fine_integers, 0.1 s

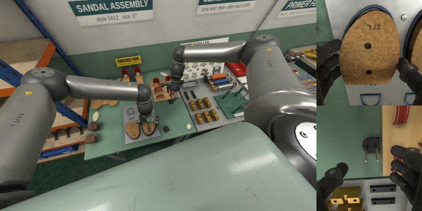R 526 -278 98, -1 0 -100, 99 -10 -1, 64, tips 0 -41 145, 23 39 146, 0 40 147, -23 39 146. L 393 -52 52, 1 0 -100, 21 98 0, 81, tips 0 49 145, 23 -46 147, 0 -49 146, -23 -48 147. Base. Head -19 58. Camera 121 -25 708, 50 -17 -85, -33 -94 0
52648,-27790,9823,-23270,-21026,133,6421,0,-4144,14531,2303,3916,14613,0,4048,14687,-2303,3915,14618,39309,-5153,5242,3296,31180,-24,8054,0,4877,14500,2303,-4645,14676,0,-4947,14639,-2303,-4829,14657,0,0,0,-3342,10130

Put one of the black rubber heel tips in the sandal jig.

52917,-27777,8941,-23307,-21059,91,5361,0,-3440,14481,2303,3212,14669,0,3389,14637,-2303,3211,14674,39252,-5144,4010,3297,31189,-23,6555,0,3654,14434,2303,-4207,14677,0,-4031,14644,-2303,-4022,14656,-7,-7,-1,-3350,10129
